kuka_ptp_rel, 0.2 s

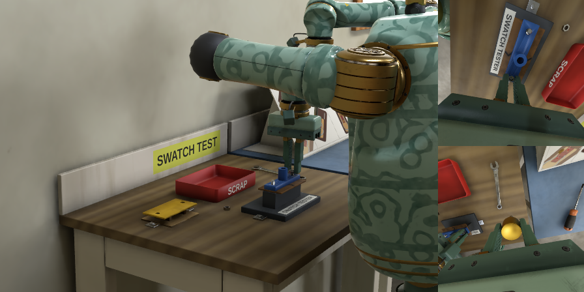R joints 122 64 -105 121 -113 110 -160, 406 -288 1061, 1 1 -100, 0 -100 -1, 37. L joints 102 -1 -103 102 118 -91 45, 352 -74 942, 0 -1 -100, 99 11 0, 12. Torso joints 322. Base. Camera -387 1345 1387, 54 -81 -24, -83 -56 1

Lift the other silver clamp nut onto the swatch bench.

R: PTP_REL {A1 0.08, A2 0.05, A3 0.03, A4 0.09, A5 0.01, A6 0.07, A7 0.02}
R: GRIP(32.0)
L: PTP_REL {A1 2.82, A2 -0.63, A3 -2.43, A4 0.07, A5 0.86, A6 4.06, A7 21.00}
L: GRIP(0.0)
